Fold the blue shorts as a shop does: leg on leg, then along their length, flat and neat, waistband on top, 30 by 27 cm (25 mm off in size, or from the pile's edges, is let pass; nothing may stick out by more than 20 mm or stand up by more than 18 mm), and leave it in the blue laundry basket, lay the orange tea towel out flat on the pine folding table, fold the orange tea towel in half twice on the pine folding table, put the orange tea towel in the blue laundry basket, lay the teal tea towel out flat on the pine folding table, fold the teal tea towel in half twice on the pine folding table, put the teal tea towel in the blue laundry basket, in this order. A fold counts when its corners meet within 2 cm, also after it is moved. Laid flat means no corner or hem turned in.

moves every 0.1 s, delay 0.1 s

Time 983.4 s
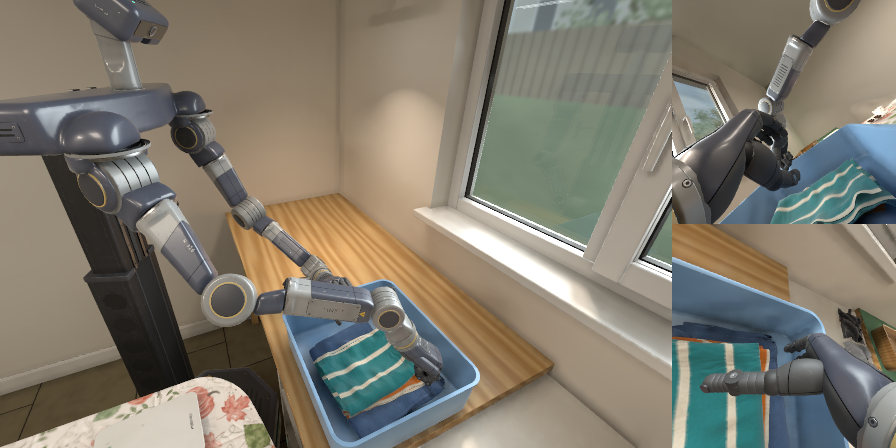C527 R546665369488599501599512494066t596491591i520603625m505540564r490538559l479538555e450597359 L502647400539545420485589543055t515488624i521418625m504419625r488418622l472416609e422616491

hold
R499488501500500499500t472496521i501496500m500498531r501495530l504496523 L498491501500499500500t500495500i500505500m500505500r500505500l500506500
R498478501t438498532m499523561r498517560l499509548 L498482501501498500500
R497473500500500499500t424503529i500498500r497525558l493523550 L497478502501498500500i500505500m500505500r500505500l500506500
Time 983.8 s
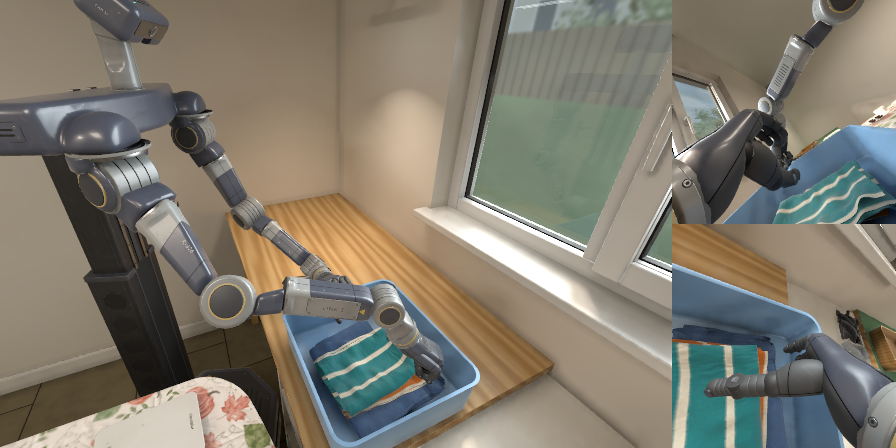C527 R546661369489599500599511494066t569486611i521597627m505537595r491532589l482532578e449597357 L502644400540546421484589543048t515485625i521422625m504422625r488422622l472421609e420617492

R497471500500500499500m499524530r497526533l491523531 L497476502501498501500t500496500i500505500m500505500r500505500l500506500
R498468501500500499500i500504498m499505506r499509508l494512510 L498475503501498501500t500496500i500505500m500505500r500505500l500506500
R498467501500500498500t493503500i500506498m500497501r500498501l498500502e500494491 L497475505501497500500t500496500i500505500m500505500r500505500l500506500
R496467500500500497500t499505500i500509498m500495500r500495500e497496489 L496475507502495501500t500495500i500505500m500505500r500505500l500505500
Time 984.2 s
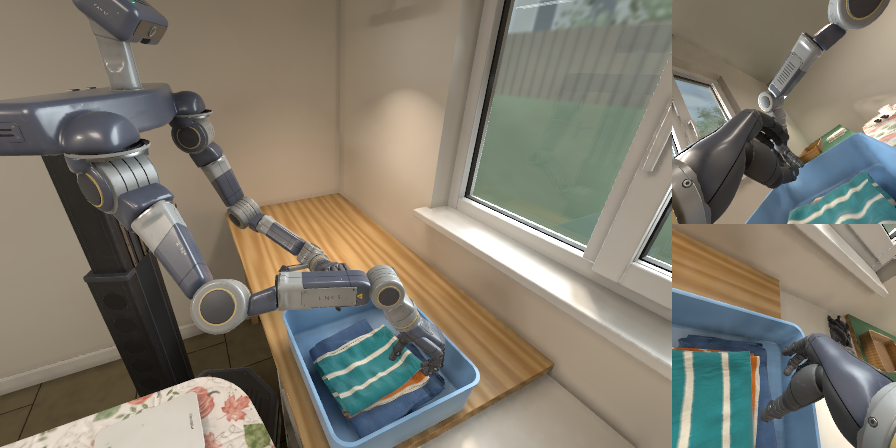C527 R546647369491600501599509494070t515493624i521595627m504559625r488557622l472555610e447596353 L501633401542548423482588544038t515481625i521428625m504428625r488427622l472428609e416618497

R491466501500499496500m500495500r500495500l500498500e493501489 L495475510503493502500t500495500i500505500m500505500r500505500l500505500
R482465501500499494500t500505500m500495500r500496500e484508488 L493474519503491503500t500495500i500505500m500505500r500505500l500505500
R473466501500499492500t500505500m500495500 L492475528504489503500t500495500i500505500m500505500r500505500l500505500
R468470501500498492500t500505500m500495500 L492478534504488503500t500495500i500505500m500505500r500505500l500505500e472503513
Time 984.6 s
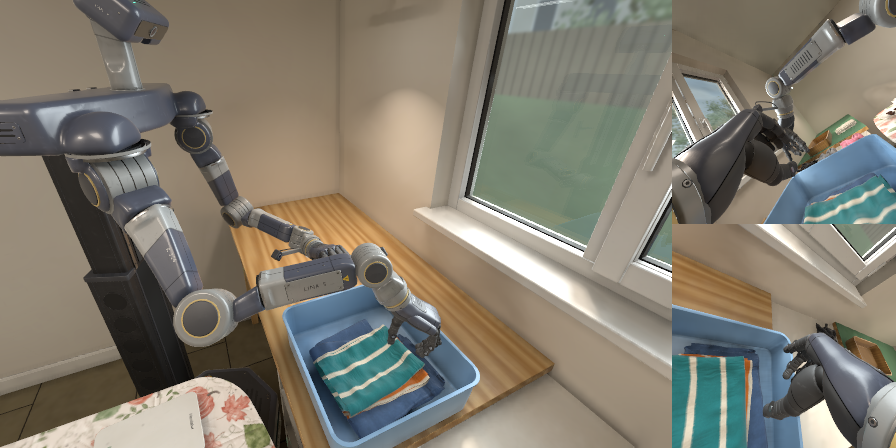C527 R539633369500600500600500495064t515499625i521602625m504554625r488551622l472553610e439600348 L499623409550554432472584546026t515475625i521434626m504434626r488433622l472434609e406620503

R466473502499498493500t500505500m500497500 L492481537504488503500t500495500i500505500m500505500r500505500l500505500e473502513
R467477502500498494500t500505500 L494486538503488504500t500495500i500506500m500505500r500505500l500505500e478499516
R469481502500498494500t500506500 L495491539503489505500t500495500i500506500m500506500r500505500l500505500e478498513
R469484502500498495500t500507500 L495493539503489505500t500495500i500506500m500506500r500505500l500505500e474501502
